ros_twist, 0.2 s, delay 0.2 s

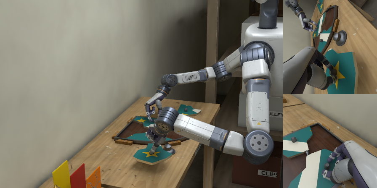R 561 7 37, -26 43 -87, 86 50 -2, 13, tips 16 27 125, 16 65 126, 6 44 68, -10 41 61, -22 40 55. L 433 384 73, 45 9 -89, -18 98 1, 6, tips 15 -30 124, 16 -59 126, 6 -44 68, -10 -41 61, -22 -40 55. Camera -47 1657 791, 36 -87 -33, -93 -37 -3

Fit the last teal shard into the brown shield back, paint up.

right_twist: {linear: {x: -0.088, y: -0.176, z: 0.126}, angular: {x: -0.05, y: -0.04, z: -0.96}}
right_gripper: {position: 0.028}
right_thumb: {thumb_x: -0.001, thumb_y: 0.005, thumb_z: 0.005}
right_index: {index_x: -0.001, index_y: -0.003, index_z: 0.005}
right_middle: {middle_x: 0.000, middle_y: 0.000, middle_z: 0.000}
right_ring: {ring_x: 0.000, ring_y: -0.001, ring_z: 0.005}
right_little: {little_x: 0.000, little_y: 0.000, little_z: 0.000}
left_twist: {linear: {x: 0.006, y: -0.264, z: 0.015}, angular: {x: -0.03, y: -0.01, z: 1.11}}
left_gripper: {position: 0.000}
left_thumb: {thumb_x: 0.000, thumb_y: 0.000, thumb_z: 0.000}
left_index: {index_x: 0.000, index_y: 0.000, index_z: 0.000}
left_middle: {middle_x: 0.000, middle_y: 0.000, middle_z: 0.000}
left_ring: {ring_x: 0.000, ring_y: 0.000, ring_z: 0.000}
left_little: {little_x: 0.000, little_y: 0.000, little_z: 0.000}
